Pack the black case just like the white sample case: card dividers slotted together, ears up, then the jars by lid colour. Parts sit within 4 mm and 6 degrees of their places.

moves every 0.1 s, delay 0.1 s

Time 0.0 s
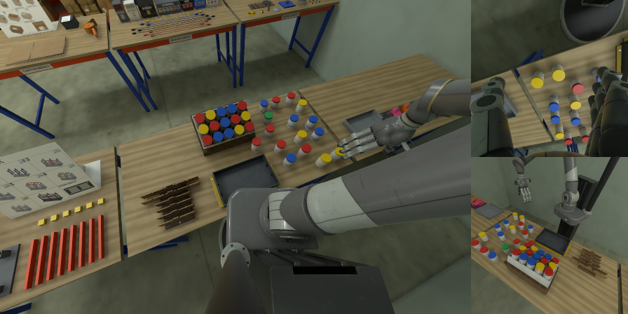C564 R635644331500600500400500499152t500408676i530590678m500590678r470590678e575526269

hold
Ri500503499r500503499
Ri500513494r500513494
Ri500520490r500520490
Ri500528483r500528483
Ri500521485r500521485
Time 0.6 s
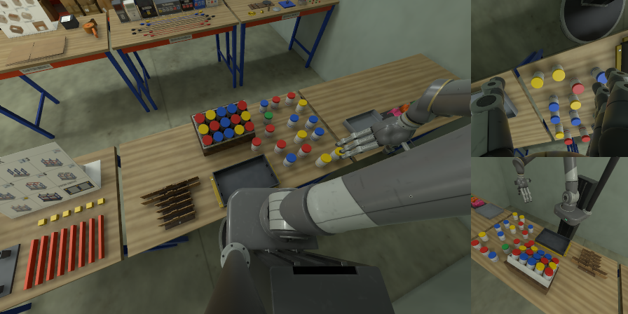C564 R635644331500600500400500499152t500408676i530606671m500590678r470606671e575526269

Ri500511491r500511491
Ri500505496r500505496
hold
hold
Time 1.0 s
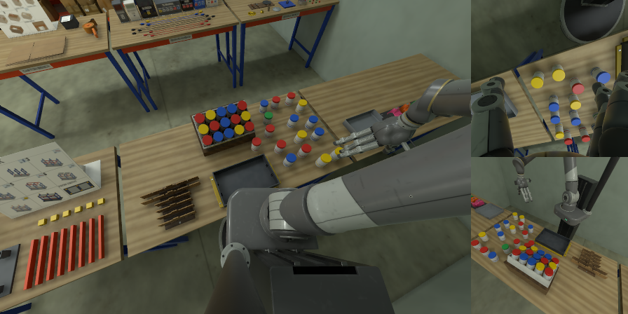C564 R635644331500600500400500499152t500407676i530619662m500590678r470619662e575526269

R500497500i500505496r500505496
R500492500
R500483500
R500473500
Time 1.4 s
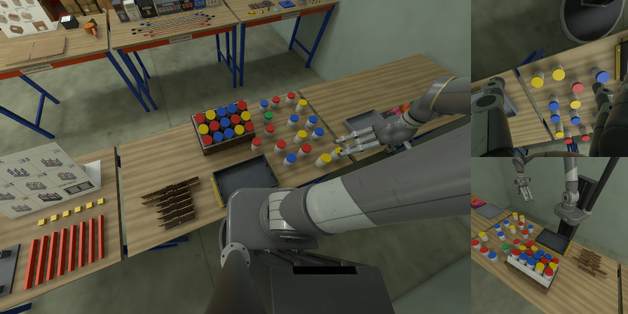C564 R635641331500600500400500499152t500407676i530624658m500590678r470624658e574526269

R499468500
R500467500
R500473500
R500483500
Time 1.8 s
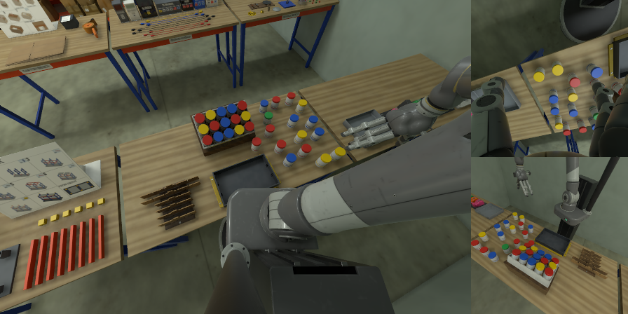C564 R635627331501600500400501499152t500407676i530625657m500590678r470625657e567523269

R500491500
hold
hold
hold
B495500500
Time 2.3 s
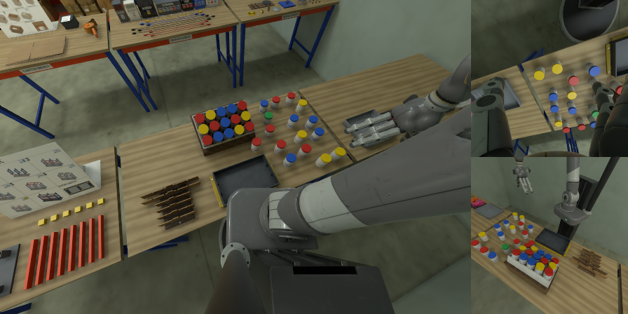C564 R635624331500600500400500499152t500407676i530625657m500590678r470625657e565523269

B482500500
B467500500
B458500500
B457500500
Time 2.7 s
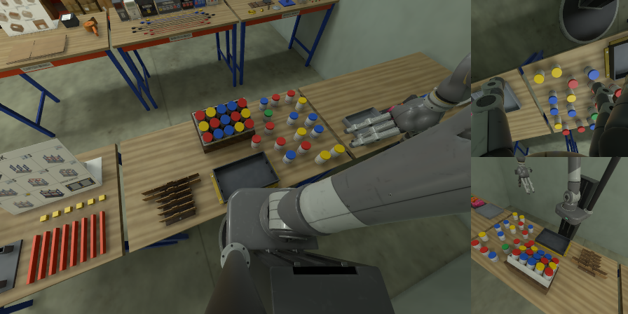C564 R635624331500600499400500499152t500407676i530625657m500590678r470625657e565523268

B465500500
B480500500
B494500501
B500500505
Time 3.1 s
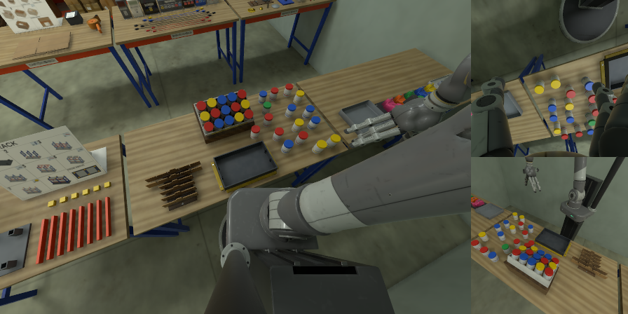C563 R635624331500600500400500499152t500407676i530625657m500590678r470625657e565523270

B501500512
B500500518
B500500524
R499500501 B500500529
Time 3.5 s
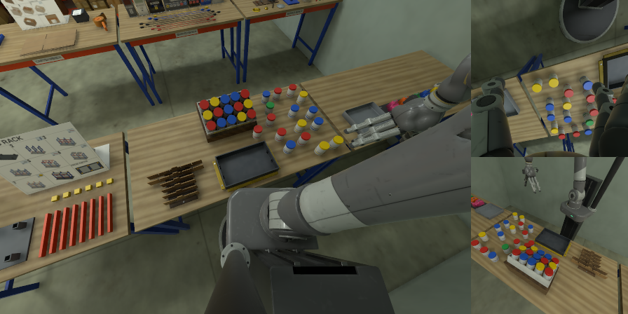C564 R635624331500600500400500499152t500407676i530625657m500590678r470625657e565523269

B500500535
B500500540
R500500500 B500500545
R500500501 B500500550
